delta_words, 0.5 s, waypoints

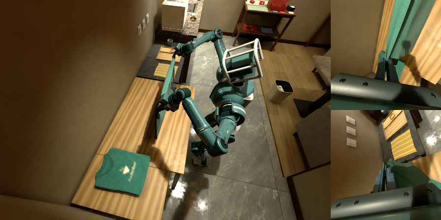R 109 712 1145, -37 64 68, 77 62 -16, 7. L -19 717 547, -60 79 13, 77 61 -17, 6. Base. Camera 1159, 2 80 60, 100 -3 0

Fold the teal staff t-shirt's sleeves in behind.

R left 53 down 51 away 12 tipnear 1 tipright 2 open 1 L left 53 down 51 away 12 tipright 2 open 1 B500500500
